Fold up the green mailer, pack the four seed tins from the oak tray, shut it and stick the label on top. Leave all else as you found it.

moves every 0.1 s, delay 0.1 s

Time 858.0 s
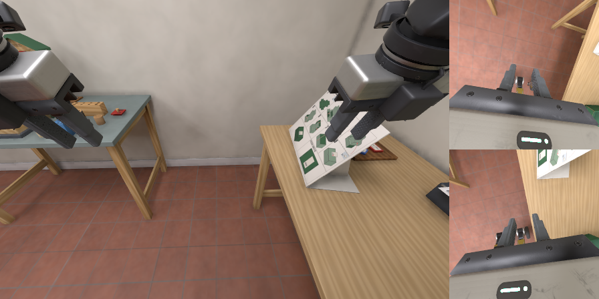C538 R551542318505594533600493505034e614507279 L444542312505594533600493505033e379510259

B497500521
B498500514
R501500500 L501500501 B499500507
B502500502
B508500500
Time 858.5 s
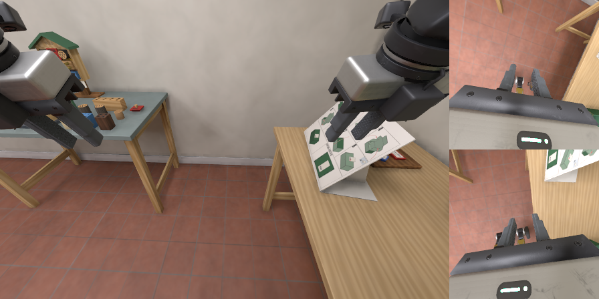C538 R551542318505594533600493505034e615507278 L444541312505594533600493505033e380510262

B516500500
B525500500
B534500500
B542500500
B548500500
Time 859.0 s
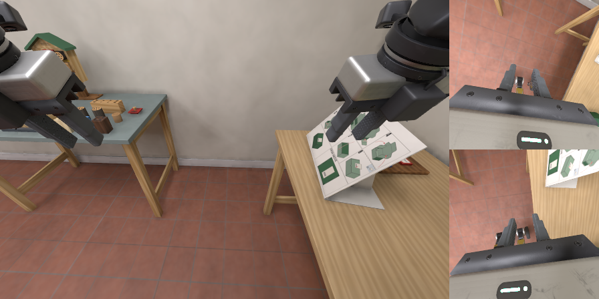C538 R551542318505594533600493505034e615507281 L444541312505594534600493505033e380510264

B554500500
B560500500
B564500499
B567500499
B569500500
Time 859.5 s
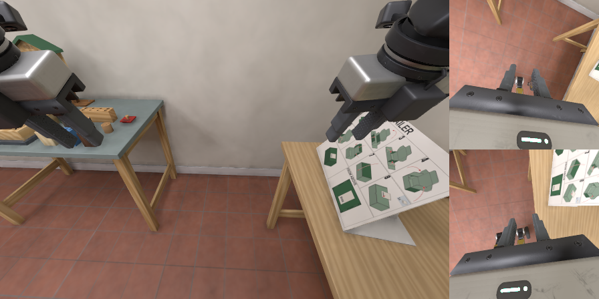C538 R551542317505594533600493505034e615507282 L444542312505594533600493505033e380510265

B569500500
B568500500
B567500500
B564500500
B560500499
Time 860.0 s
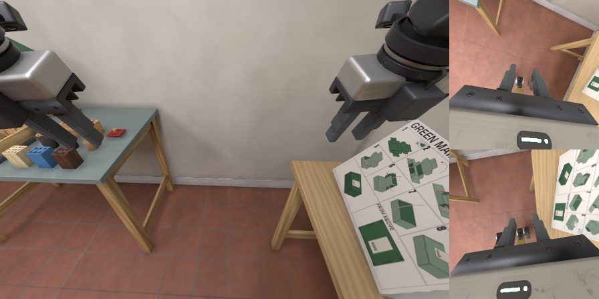C538 R551542317505594533600493505034e615507281 L444541312505594533600493505033e380510265

B554500499
B548500500
B542500500
L500500499 B534500500
B526500500
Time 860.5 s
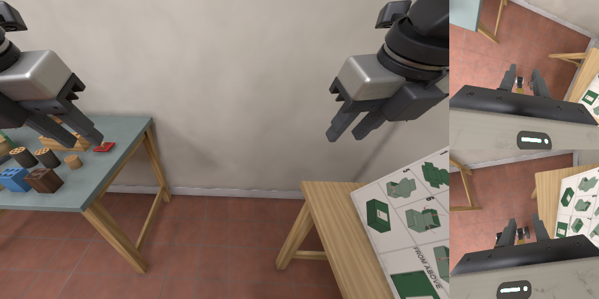C538 R551542317505594533600493505034e615507279 L444542312505594533600493505033e380510263

B517500500
B508500500
hold
hold
hold
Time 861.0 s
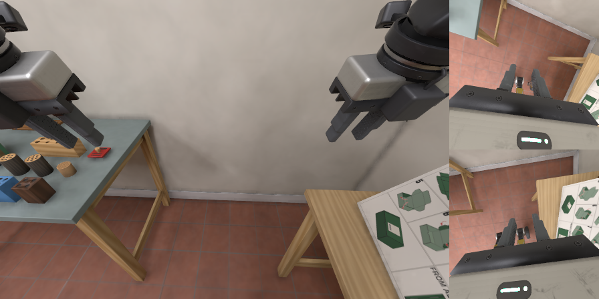C538 R551542317505594533600493505034e615507278 L444542312505594533600493505033e380510261

hold
hold
hold
B501500499
B506500491
B514500479
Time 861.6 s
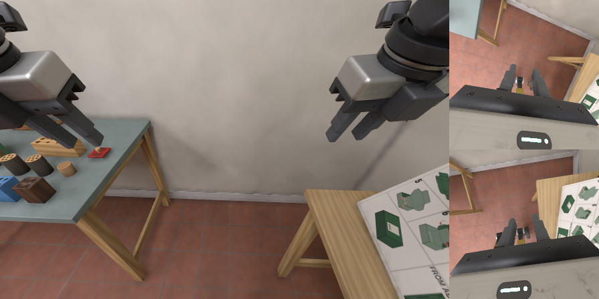C538 R551542318505594533600493505034e616507278 L444542312505594533600493505033e380510263

B524499465
R501501502 L501501502 B532499453
R501501501 B539498443
L501500501 B545497436
R501500500 B548497430
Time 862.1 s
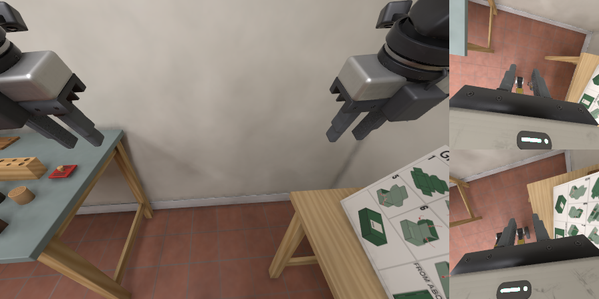C538 R551542317505594533600493505034e617507278 L444542312505594533600493505033e381510267

B550497426
B551497425
B550496427
B547496432
B542497438
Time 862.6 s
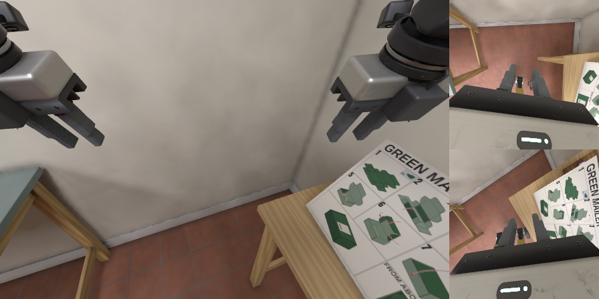C538 R551542317505594533600493505034e617507277 L444542312505594533600493505033e381510267

B536498447
B529499457
B521500469
R499500499 B512500482
L499500498
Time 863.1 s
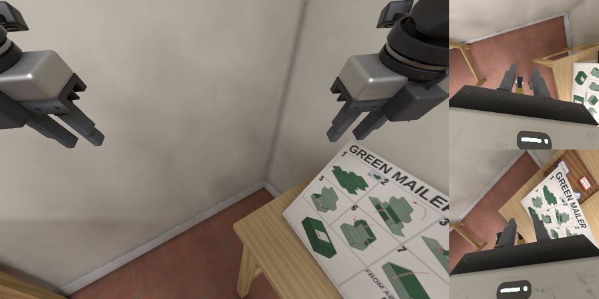C538 R551542317505594533600493505034e615507277 L444542312505594533600493505033e380510262

R499499499
hold
hold
L500500501
hold
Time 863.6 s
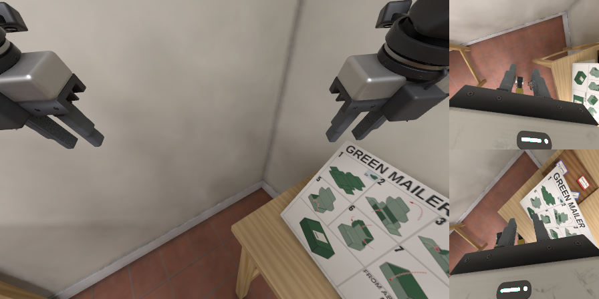C538 R551542317505594533600493505034e615507278 L444542312505594533600493505033e380510261

R500500500
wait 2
R517501506499504501500
R536502512498508502500
R550503516498511502500
R556503518498512502500
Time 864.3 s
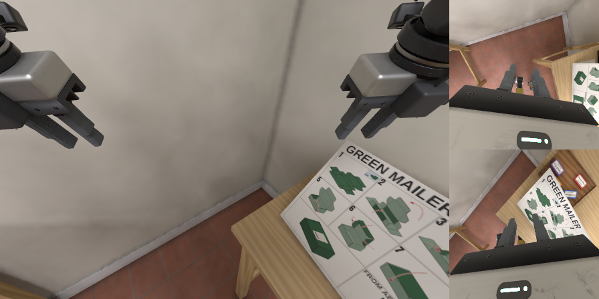C538 R559542320505595531600495499034e619511275 L444542312505594533600493505033e380510261

R558503519497512502500
R559502520497513502500
R559503520497513502500e507510487
R559503519497513502500e504505491
R559502520498513502500e502503496
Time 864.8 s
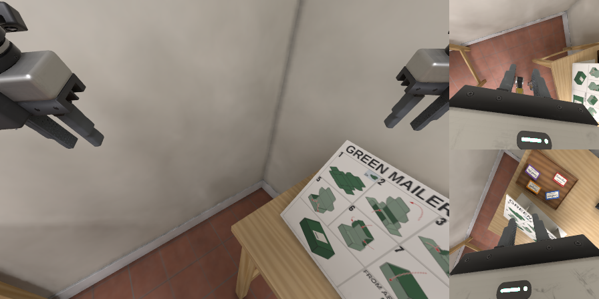C538 R593544332508597524597499474034e626520264 L444542312505594533600493505033e380510261

R559502520498513501500e500502501
R558504520497513501500e497498508
R556507520497513502540e496498509
R549521516498514502540e497501509
R540537512498515502540
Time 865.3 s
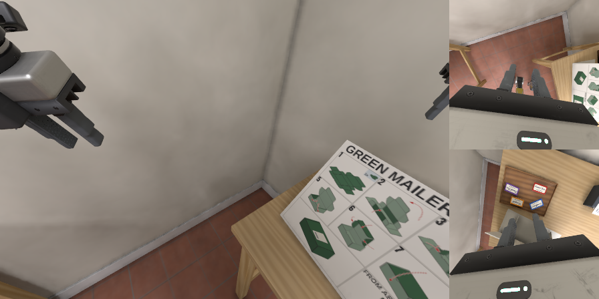C538 R624547342508598516587501451064e625521267 L444542312505594533600493505033e380510261

R528550507497515502522
R518557503497514502500
R514560501498513502500
R513560500498513502500
R512560501498513502500e498511508
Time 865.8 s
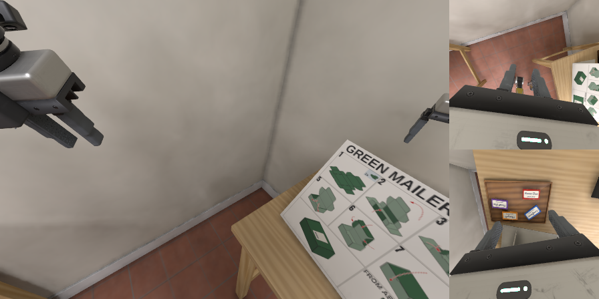C538 R637576345507599508571501430097e625528269 L444541312505594533600493505033e380510261

R512558501498512502500e496511512
R511550500498510502500e495512513
R508538500499508501500e495510512
R504520500
R501506500500501500500
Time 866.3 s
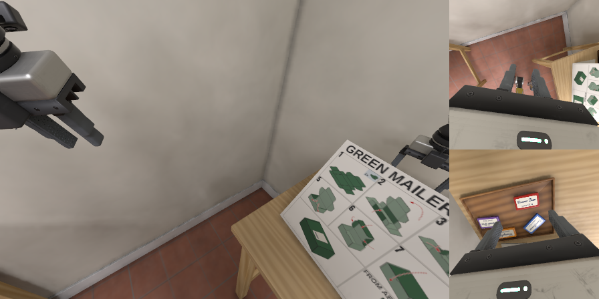C538 R642602345505600503557500417097e623533275 L444541312505594533600493505033e380510261

hold
hold
R501513500500501500500
R503526499500501501500
R504532499499501501500
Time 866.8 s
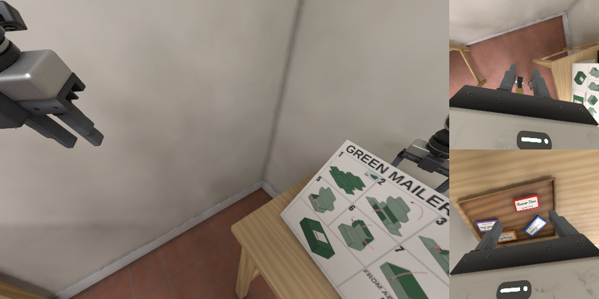C538 R643607345504600503556500417097e622535276 L444541312505594533600493505033e380510261

R504532499
R504532499500501500500
R504530499500501501500
R502525499
R501520500
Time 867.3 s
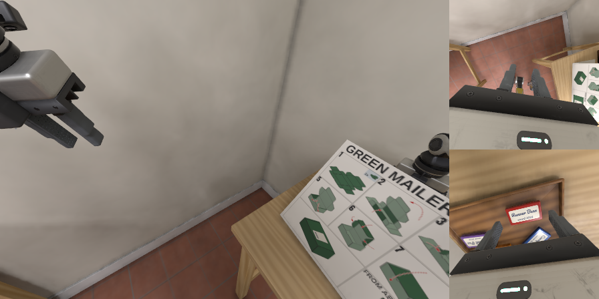C538 R645624344503600502554500416097e618543281 L444541312505594533600493505033e380510261

R500513500
R500508500
R500504500
hold
hold
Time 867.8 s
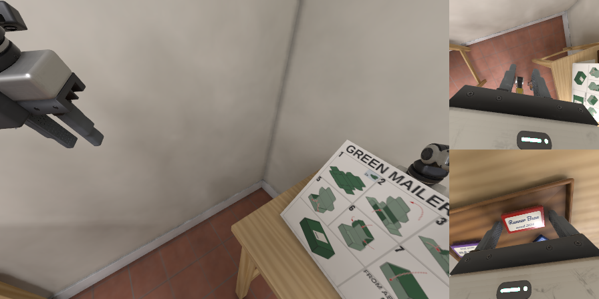C538 R645629344503600502554500416097e617545283 L444541312505594533600493505033e380510261

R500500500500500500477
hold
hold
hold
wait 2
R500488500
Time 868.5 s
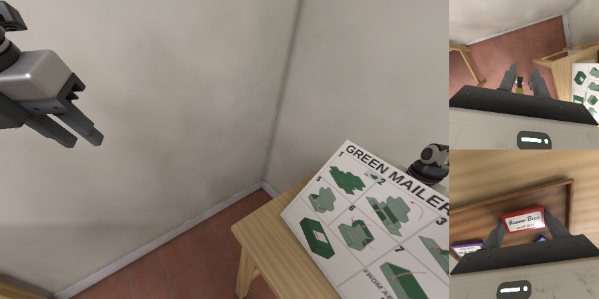C538 R645629344503600502554500416079e617545283 L444541312505594533600493505033e380510261

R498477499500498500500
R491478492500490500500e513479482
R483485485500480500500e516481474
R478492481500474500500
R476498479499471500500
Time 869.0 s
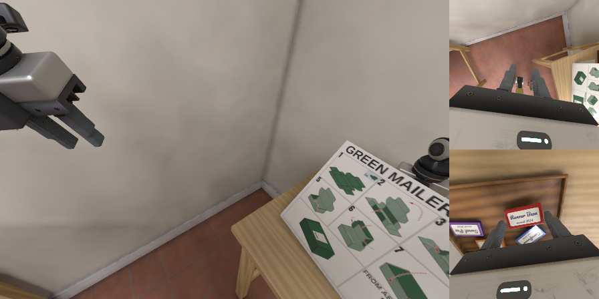C538 R639620339503600503574500433080e624537272 L444542312505594533600493505033e380510261

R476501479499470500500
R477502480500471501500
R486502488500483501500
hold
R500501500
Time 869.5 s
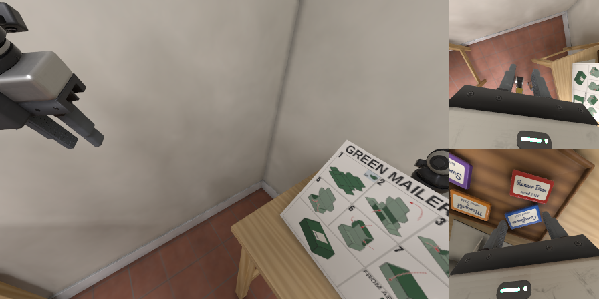C538 R630621331501600503594500465074e627537263 L444542312505594533600493505033e380510261

R500501500500500500500
hold
R500500500500500500523
R504499503500505500500
R510498509499513501500
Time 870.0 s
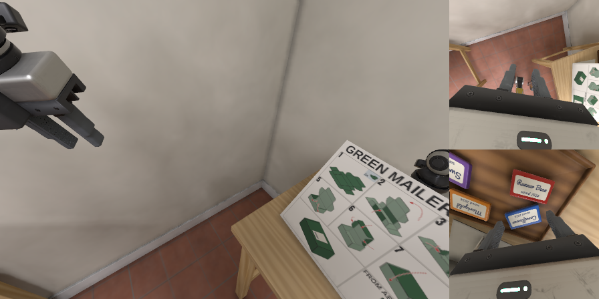C538 R630621331501600503594500465097e627537263 L444542312505594533600493505033e380510261

R516497514499520501500
R519496517498525501500
R519496516498524501500
R515496514499520501500
R510497509500513500500
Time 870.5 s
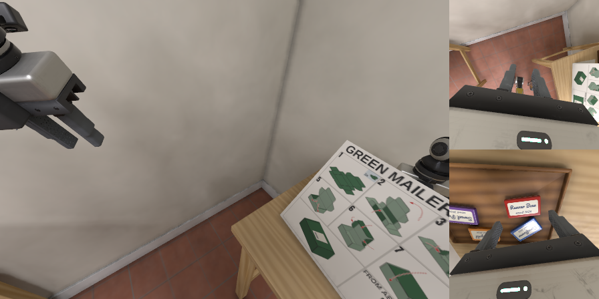C538 R639619339500600500573500432097e624538272 L444542312505594533600493505033e380510261

hold
hold
R500502500
R500510500
R499519500
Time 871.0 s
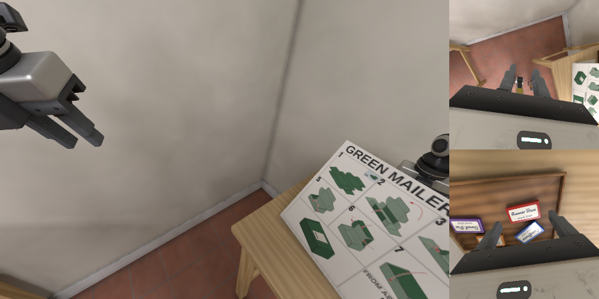C538 R641621340500600500567500426097e622539275 L444542312505594533600493505033e380510261

R499521500
R500518500
R500513500500500500500
R500508500
R500504500
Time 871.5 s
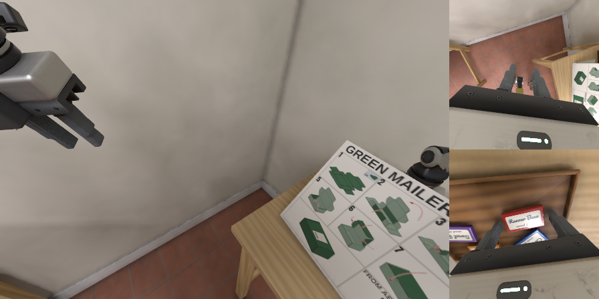C538 R640629340500600500567500426097e620543278 L444542312505594533600493505033e380510261

hold
hold
R500500500500500500474
hold
hold
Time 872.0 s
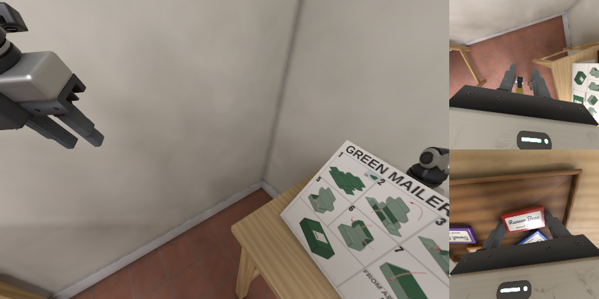C538 R640630340500600500567500426079e620544278 L444542312505594533600493505033e380510261

hold
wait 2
R500486500
R498474498500498500500
R491476491500487500500e511483483
R482485483500476500500
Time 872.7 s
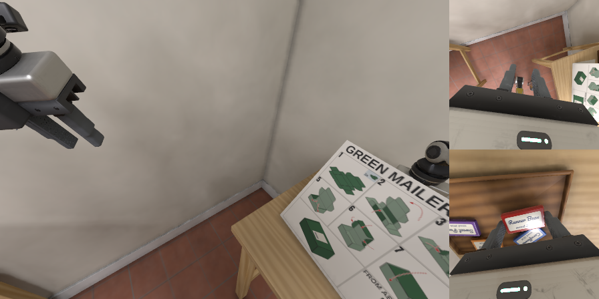C538 R639622339500600501573500432079e623539274 L444542312505594533600493505033e380510261

R476493479499469500500
R476500478499468500500
R482509484500477501500
R490516491500488501500
R496516497
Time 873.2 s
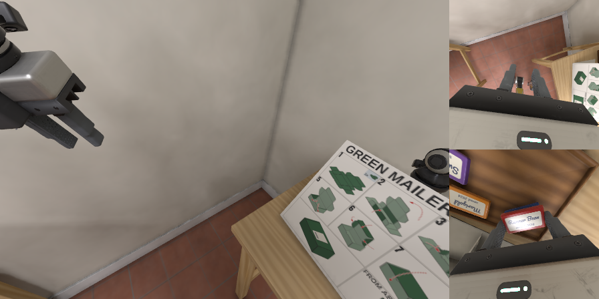C538 R629624329500600500596500471079e627537264 L444542312505594533600493505033e380510261

R499511499500499500510
hold
R500501500
R500500501500500500500
hold
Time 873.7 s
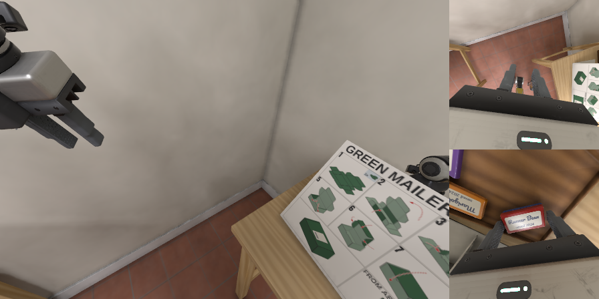C538 R628626329500600500596500472089e627538265 L444542312505594533600493505033e380510261

hold
hold
R498486505501498500500
R495473513503495500472
R490476528507486501500
R486486542512477501500
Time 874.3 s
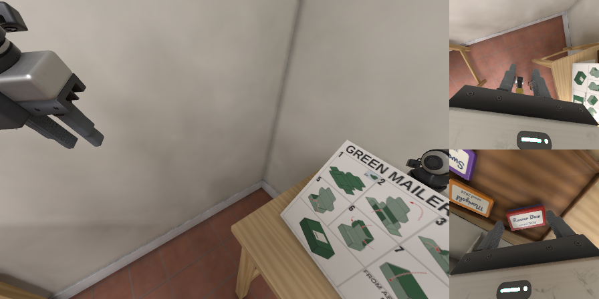C538 R627619333500600504598501478072e627537266 L444542312505594533600493505033e380510261

R483492550514474501500e492500520
R481493552515473502500e489501525
R480493553515473502500
R481494551515474501500
R483495543513477501500
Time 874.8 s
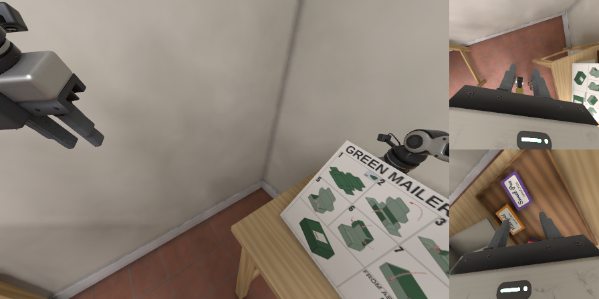C538 R617615361488596527596504528061e620539279 L444542312505594533600493505033e380510261

R487495533510482501500
R493497518506490501500
hold
hold
hold
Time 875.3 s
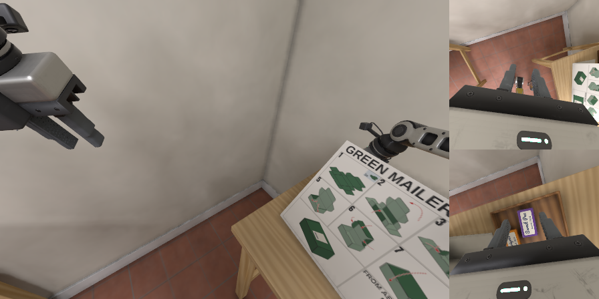C538 R612613372480591535587501549061e616542284 L444542312505594533600493505033e380510261

hold
Re500496501
Re499490503
hold
R500500501e498493503
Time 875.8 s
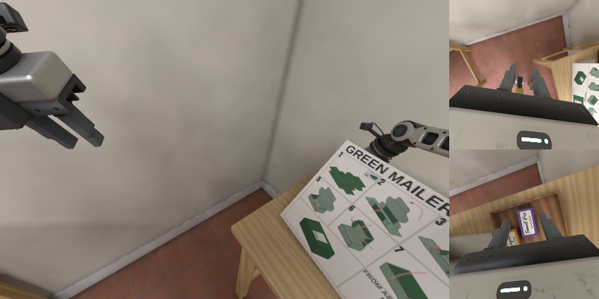C538 R612613372480591535587500548061e616539285 L444542312505594533600493505033e380510261

hold
hold
hold
R500509500
R500519500
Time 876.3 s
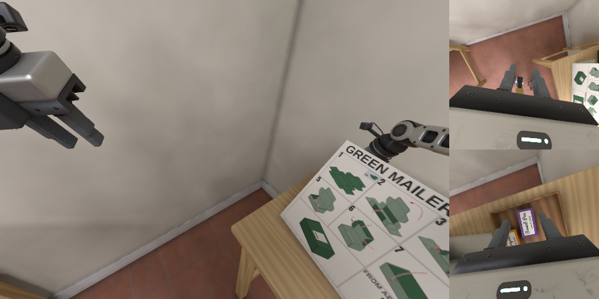C538 R612613372480591536588500548061e615539286 L444542312505594533600493505033e380510261

R500523500
R500522500500500499500
R500520500
R500518500
R500514500
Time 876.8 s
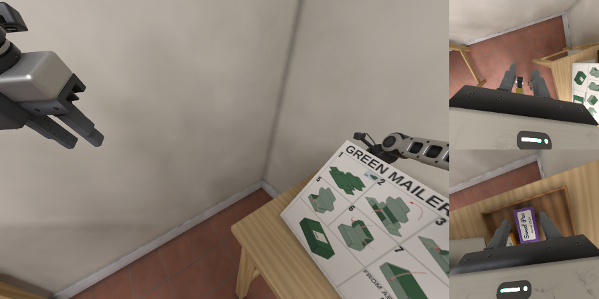C538 R612625372481592535588500548061e612545288 L444542312505594533600493505033e380510261

R500509500
hold
hold
R500500500500500500474
hold
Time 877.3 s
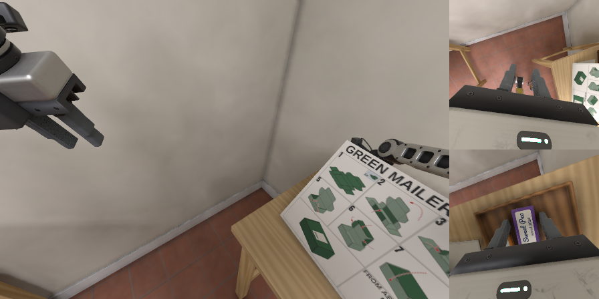C538 R612628372481591535588500548061e612547289 L444542312505594533600493505033e380510261

hold
R500500500
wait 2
R500489500
R501477498e509484493
R504471489500494500500e514480485
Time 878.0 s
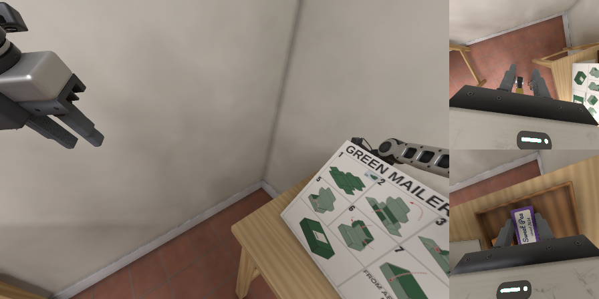C538 R612625372481591535588500548044e613543287 L444542312505594533600493505033e380510261

R506472477500487500500e519483477
R510482463500480500500e521488470
R513494452500475501500
R515500448500472501500
R515501447499471500500
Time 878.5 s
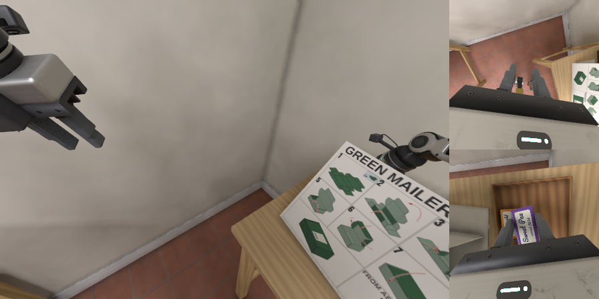C538 R617617354470591528567499574044e624539271 L444543312505594533600493505033e380511261

R515500447499471500500
R514502450500473501500
R510510465500482501500
R505517483500491500500
R502516494
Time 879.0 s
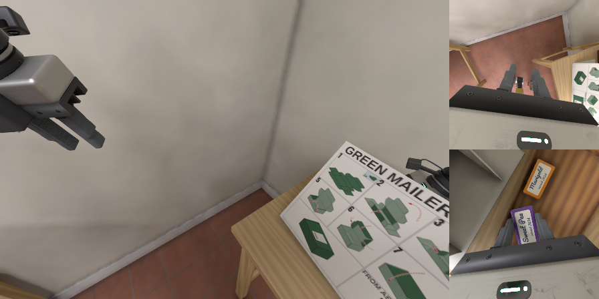C538 R624619331461591513530499596044e628539261 L444543312505594533600493505033e380511261

R500510499499499500510
R500505500
hold
hold
hold
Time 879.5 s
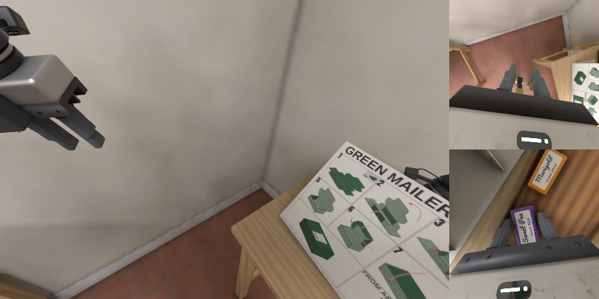C538 R625623330461591511528500596054e627540263 L444543312505594533600493505033e380511261

hold
R497486504501498498500
R493474508501494496540
R488478513501484492540
R485489518502475488525
R481496523502470486500e491496527
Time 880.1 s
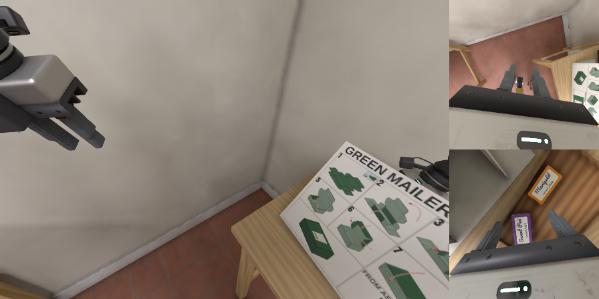C538 R621615334468594507511496599096e627538263 L444543312505594533600493505033e380511261

R480497525502470485500
R480497525502470485500
R481498524502471485500
R484498522502475488500
R487498517501481491500
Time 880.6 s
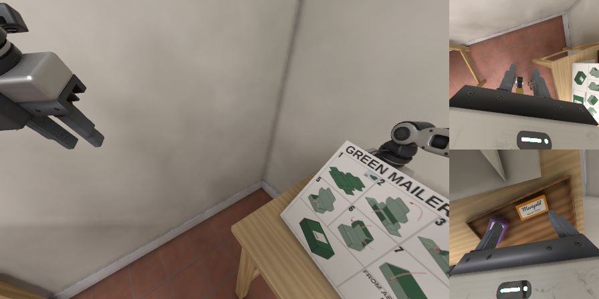C538 R610613347493600500455497589096e621536278 L444542312505594533600493505033e380510261

R493499509501490494500
R498500503501497498500
hold
hold
R500511500
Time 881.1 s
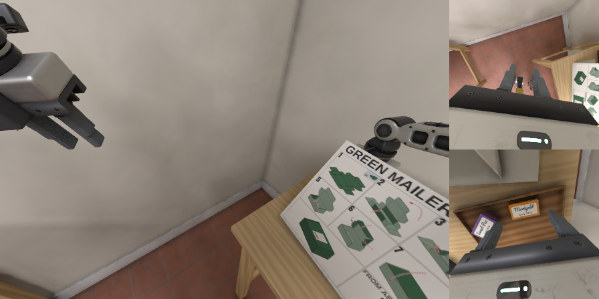C538 R608613351500600501444499583096e618536282 L444542312505594533600493505033e380510261

R500522501500501500500
R501526501500502500500e494506509
R501525501500502500500e494507508
R500522501
R499519500
